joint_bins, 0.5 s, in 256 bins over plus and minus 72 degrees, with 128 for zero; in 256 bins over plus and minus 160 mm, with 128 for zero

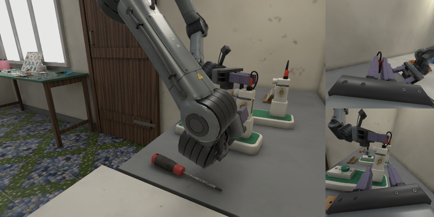R joints 39 13 -76 14 -57 80 144, 451 -100 940, 13 99 1, 93 -12 36, 44. L joints 21 29 -86 84 46 8 -141, 467 1 1021, 79 -61 2, -61 -79 -1, 13. Torso joints 641. Base. Camera 530 -627 1127, -48 82 -32, 87 50 -2

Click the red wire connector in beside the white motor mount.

128 128 128 128 129 128 129 120 129 129 128 130 128 127 127 1 128 128 128 128
